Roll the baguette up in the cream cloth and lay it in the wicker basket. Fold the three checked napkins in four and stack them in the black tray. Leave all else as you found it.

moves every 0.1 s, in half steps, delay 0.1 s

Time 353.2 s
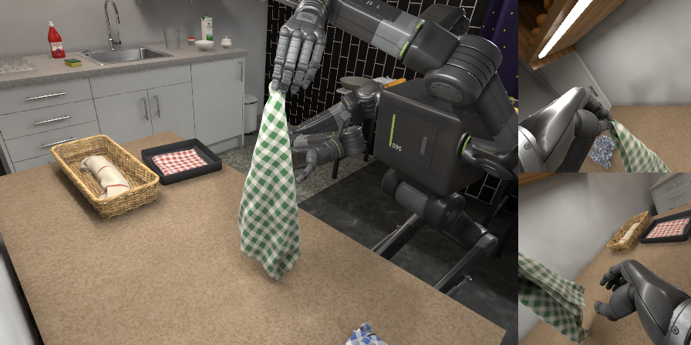C530 R524607432457532416411500545032t515523624i521570626m504570625r488571621l472573609e528625520 L510539396477591466512537592000t514460625i521449626m504453625r488453621l472451609e593532404

R520496479497508501500e529528452 L496492495
R514498485497506501500e523522469 L497496496499496502500
Re513512484
hold
hold
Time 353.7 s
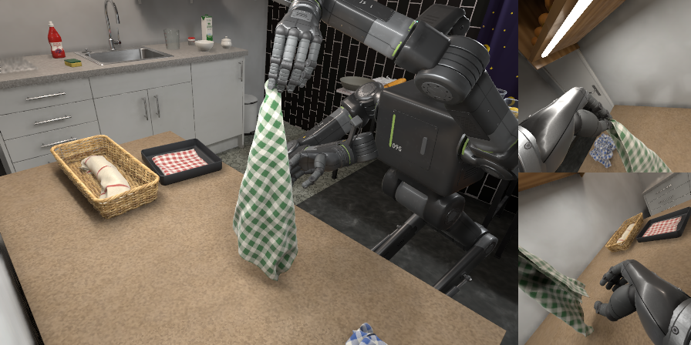C530 R527607428452531418414500551032t515523624i521570626m504570625r488571621l472573609e534632509 L509538394478591465508538592000t514460625i521449626m504453625r488453621l472451609e590533408

hold
hold
hold
hold
hold
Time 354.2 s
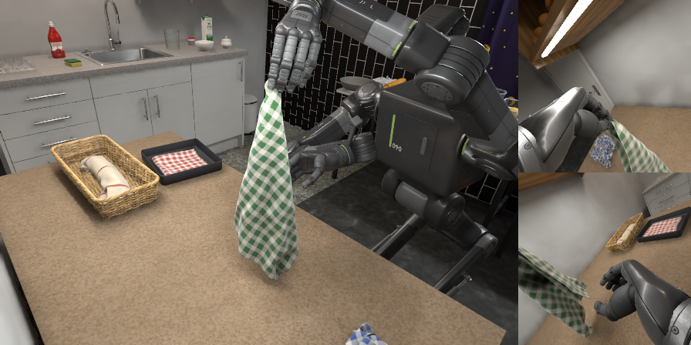C530 R527607428452531418414500550032t515523624i521570626m504570625r488571621l472573609e534632509 L509538394478591465508538592000t514460625i521449626m504453625r488453621l472451609e590533408

hold
L502496501
R500500500
L501498503
R502498501
hold
L504498500
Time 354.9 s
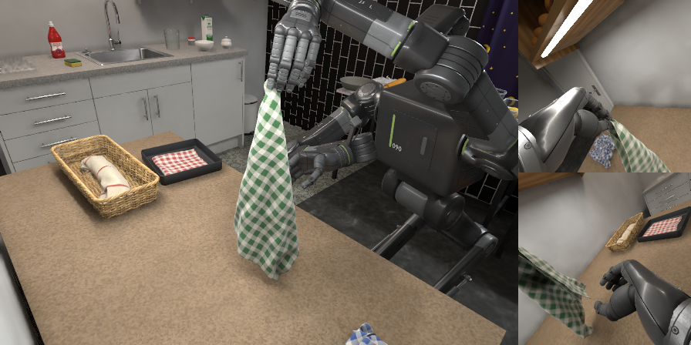C530 R527607428452531418414500550032t515523624i521570626m504570625r488571621l472573609e534632509 L508538395478591465508538592000t514460625i521449626m504453625r488453621l472451609e590533408

hold
hold
hold
hold
hold
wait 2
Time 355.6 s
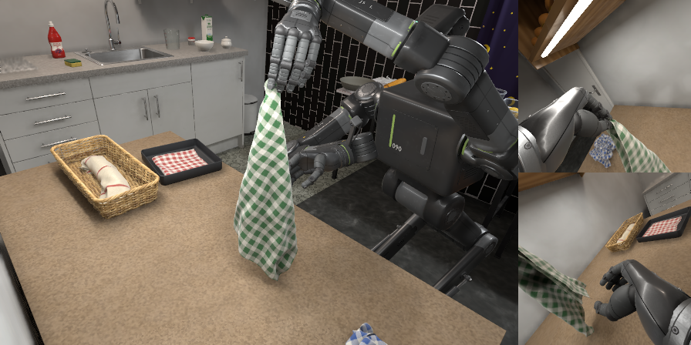C530 R527607428452530418414500550032t515523624i521570626m504570625r488571621l472573609e534632509 L509538395478591465508538592000t514460625i521449626m504453625r488453621l472451609e590533408

hold
hold
hold
hold
hold
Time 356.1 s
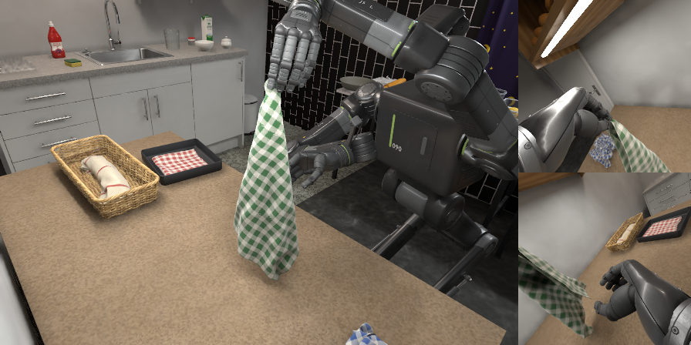C530 R527607428452530418414500550032t515523624i521570626m504570625r488571621l472573609e534632509 L509538395478591465508538592000t514460625i521449626m504453625r488453621l472451609e590533408

hold
R497500496t501501500i500499500m500499500r500496500l500496500e506506501
R493502492t501505499i500497499e511512501
R489506487t500502500i500497500m500498500r500499500l500498500e514516498
R486508484t500502500m501500500r500499500l500499500e513516497
R483508480t500507499i499496500m500498500
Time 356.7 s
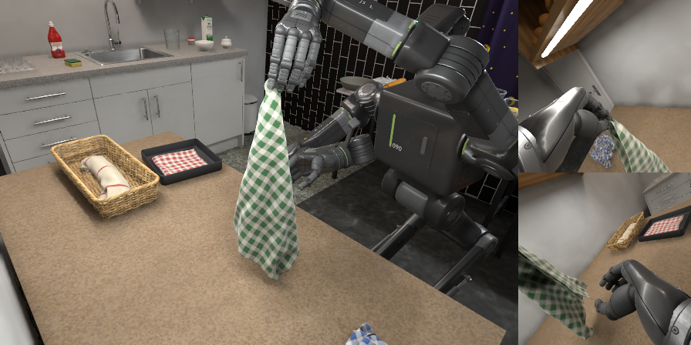C530 R525608426452531418414500550027t515526624i521567625m504568625r488568621l473569609e536634509 L509538395478591465508538592000t514460625i521449626m504453625r488453621l472451609e590533408

R481506477t500499500i500499500m500501500
R481508477t500505499i500497499m500498500
R482510477t500498501i500501500
R483510476t500502500i500499500m500499500
R483508476t500498501i500502501m500499501
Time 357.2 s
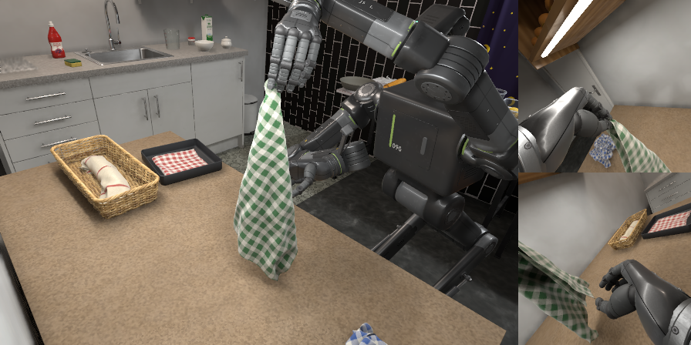C530 R520611420452530418414500550022t515529624i521565625m504567625r488567621l473569609e537635508 L509538395478591465508538592000t514460625i521449626m504453625r488453621l472451609e590533408

R483508476m500499500
R483508476i500501500e497494492
R481508475e497492492
R481508477
R483508480m500501500
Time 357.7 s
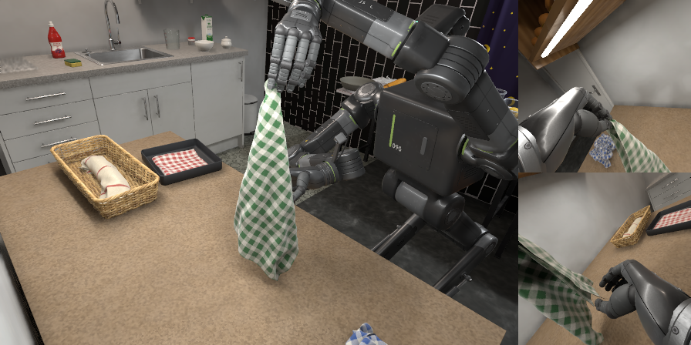C530 R515613414452530418414500550023t515528624i521566625m504566625r488567621l473569609e537635506 L509538395478591465508538592000t514460625i521449626m504453625r488453621l472451609e590533408

R486506484
R490504488
R496500491
R500500496
R501498498
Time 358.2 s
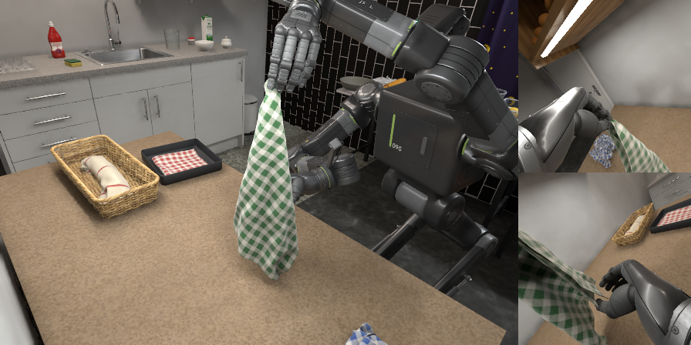C530 R512615410452531418414500550024t515528624i521566625m504567625r488567621l473569609e538634504 L509538395478591465508538592000t514460625i521449626m504453625r488453621l472451609e590533408

hold
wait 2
R502496501t500505500i500495500m500495500r500496500l500495500
R504496500
Rt500505500i500495500m500495500r500496500l500495500
R505496498t500505500i500495500m500495500r500496500l500495500
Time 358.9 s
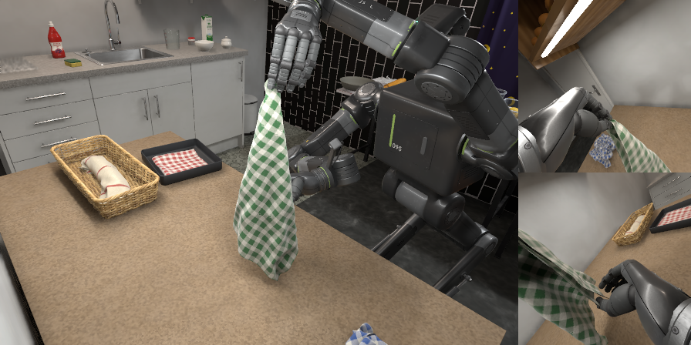C530 R512615410452530418414500550015t515532625i521562625m504562625r488564621l473564609e538634504 L509538395478591465508538592000t514460625i521449626m504453625r488453621l472451609e590533408

R504496500t500505500i500495500m500495500r500496500l500496500
R504494500t500505500i500495500m500495500r500496500l500495500
Rt500505500i500494500m500495500r500496500l500495500
Rt500505500i500494500m500495500r500496500l500495500
Rt500505500i500494499m500495500r500495500l500495500
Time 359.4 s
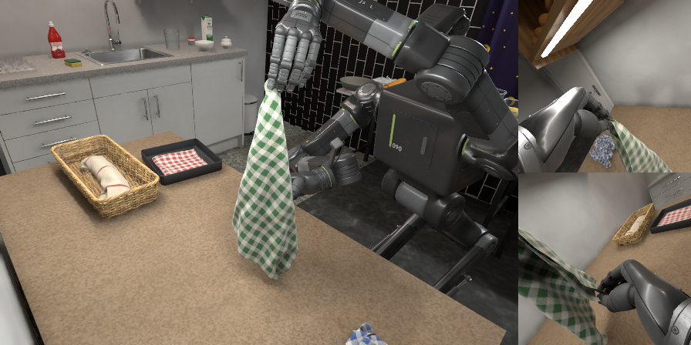C530 R513614410452530418414500550001t515539625i521554626m504555625r488557621l473557609e538634503 L509538395478591465508538592000t514460625i521449626m504453625r488453621l472451609e590533408

Rt500507499i500493498m500495499r500495500l500495500
Rt500507499m500494499r500495500l500495500
Rt500506498i499496499m500498499r500493500l500496500
Rt501513496i499493498m500497499
Rt502519493i498490496m501496497
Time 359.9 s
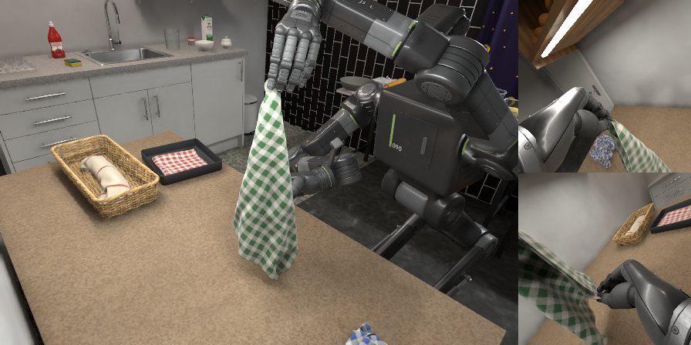C530 R513614410452530418414500550000t515539626i522552626m504551626r487549622l472550609e538634503 L509538395478591465508538592000t514460625i521449626m504453625r488453621l472451609e590533408

Rt502520493i499489496m501495498
hold
Rm500495498
hold
hold
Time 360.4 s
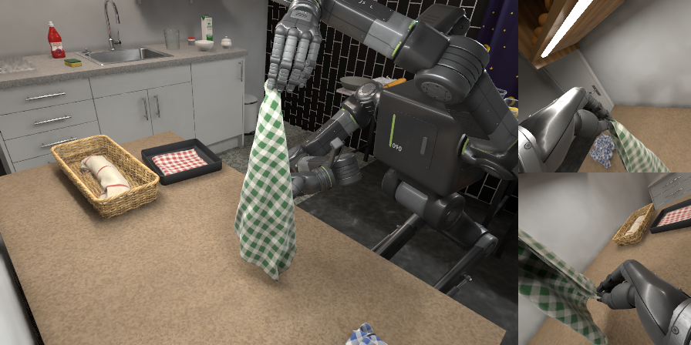C530 R513614410452530418414500550000t515539626i522552626m504551626r488547622l473549609e538634503 L509538395478591465508538592000t514460625i521449626m504453625r488453621l472451609e590533408

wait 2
Re483482503
R503498499e463454506
Re452432507
Re452424507
Re455422504
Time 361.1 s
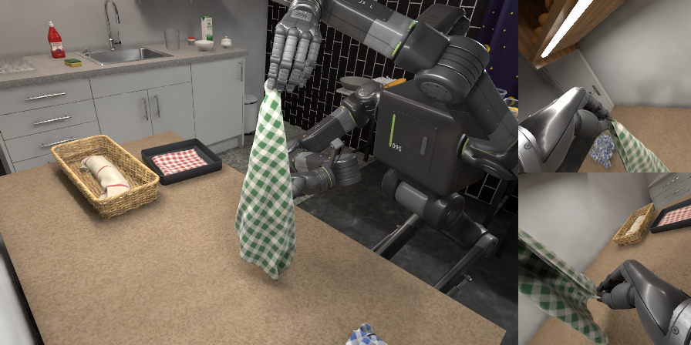C530 R513614410452530418414500550000t515539626i522552626m504551626r488547622l472549609e533627504 L509538395478591465508538592000t514460625i521449626m504453625r488453621l472451609e590533408

Re462420500
Re467418499
Re471416496
R504494502503498499500e479430496 L506496496500502500500
R507488504507498499500e487456498 L510492489500504500500
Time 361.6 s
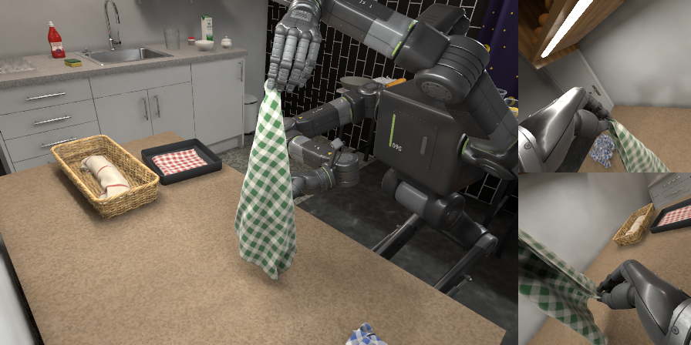C530 R513614410452530418414500550000t515539626i522552626m504551626r488547622l472549609e523607504 L509538395478591465508538592000t514460625i521449626m504453625r488453621l472451609e590533408

R514480503510496498500e494474499 L515486479500510500500
R522472505513494497500e496478498 L521486468501514498500
R527464505516492499500e495472497 L525482459501518498500
R529458504519490498500e496466495 L528482454500520500500
R529456504519490498500e496464494 L530482450498522499500
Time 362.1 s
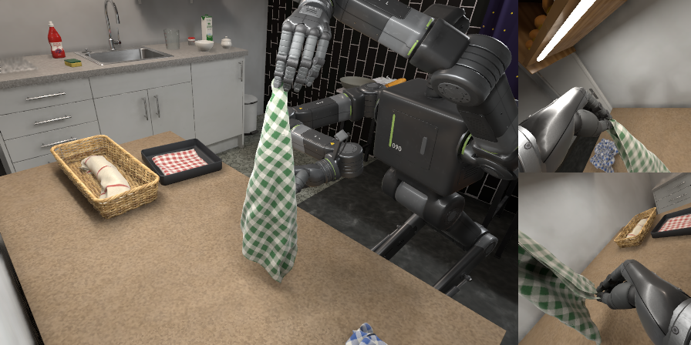C530 R516610411456537419412497547000t515539626i522552626m504551626r488547622l472549609e521598504 L512536389476591467517537591000t514460625i521449626m504453625r488453621l472451609e596531399

R529454504519490498500 L530482450498522499500
R531456505521490498500 L532484451498522499500
R531454505521490498500 L531484453498522499500
R529452504519490498500 L531486453498522499500
R529454504519490498500e506458485 L530488455500522500500
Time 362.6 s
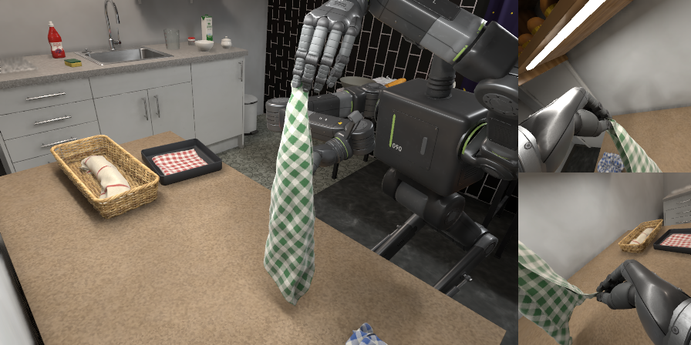C530 R524600412463552423408491538000t515539626i522552626m504551626r488547622l472549609e521590501 L518532377471591471534538586000t514460625i521449626m504453625r488453621l472451609e607531383

R530452502519492498500e503454486 L530492455500524500500
R530454502519490498500e506448485 L529492456498524499500e546512454
R529456501521490499500e508438488 L529496456499522497500
R527454500520490497500e511428492 L530494459498522499500
R529454501520490497500e513422496 L530498459498522499500
